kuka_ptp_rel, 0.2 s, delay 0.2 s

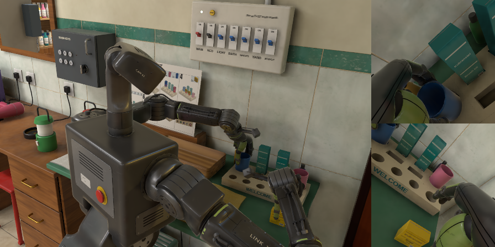R joints 18 71 -17 133 51 -60 35, 439 -265 945, 23 7 -97, 93 28 24, 96, tips 15 -12 123, 24 106 124, 6 106 125, -10 40 66, -22 39 60. L joints 88 13 -88 82 52 -81 78, 585 -1 938, 0 -1 -100, -99 -11 0, 51, tips 15 -14 124, 24 -80 125, 6 -79 125, -10 -42 56, -22 -42 51. Torso joints 383. Base. Camera -384 -651 1559, 65 66 -39, 72 -69 4

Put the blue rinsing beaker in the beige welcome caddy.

L: GRIP(72.0)
L: SET_thumb({thumb_x -0.1, thumb_y 5.6, thumb_z 0.0})
L: SET_index({index_x 0.1, index_y -3.5, index_z 0.1})
L: SET_middle({middle_x 0.0, middle_y -4.6, middle_z 0.0})
L: SET_ring({ring_x 0.7, ring_y 2.4, ring_z 4.8})
L: SET_little({little_x 0.1, little_y 1.6, little_z 3.2})
